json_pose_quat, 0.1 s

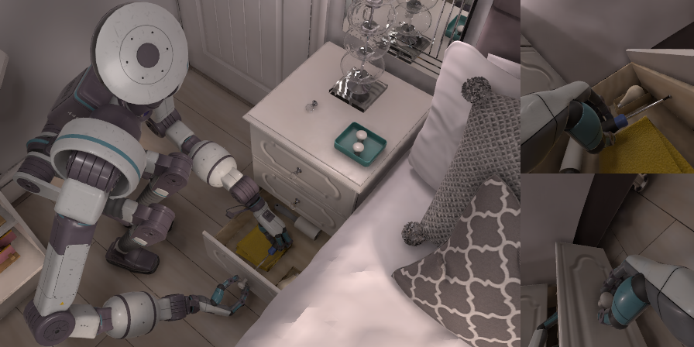R 492 -169 176, 46 89 0, 68 -35 -65, 31, tips 21 27 153, 35 79 156, 9 79 155. L 590 22 192, 23 -12 -97, -88 41 -26, 25, tips 21 -34 153, 33 -78 154, 9 -80 154. Base. Camera 793 -895 2018, -15 55 -82, 97 23 -3
{"right": {"position": [0.492, -0.169, 0.176], "rotation": [0.553, -0.694, -0.135, -0.441], "gripper": 0.031, "thumb": [0.021, 0.027, 0.153], "index": [0.035, 0.079, 0.156], "middle": [0.009, 0.079, 0.155]}, "left": {"position": [0.590, 0.022, 0.192], "rotation": [0.067, -0.533, 0.836, -0.113], "gripper": 0.025, "thumb": [0.021, -0.034, 0.153], "index": [0.033, -0.078, 0.154], "middle": [0.009, -0.080, 0.154]}, "base": [0.000, 0.000, 0.000]}

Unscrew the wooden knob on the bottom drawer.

{"right": {"position": [0.492, -0.168, 0.176], "rotation": [0.554, -0.693, -0.136, -0.441], "gripper": 0.015, "thumb": [0.022, 0.041, 0.150], "index": [0.033, 0.072, 0.153], "middle": [0.008, 0.073, 0.152]}, "left": {"position": [0.588, 0.020, 0.192], "rotation": [0.067, -0.532, 0.836, -0.113], "gripper": 0.010, "thumb": [0.024, -0.073, 0.138], "index": [0.031, -0.060, 0.148], "middle": [0.008, -0.062, 0.146]}}
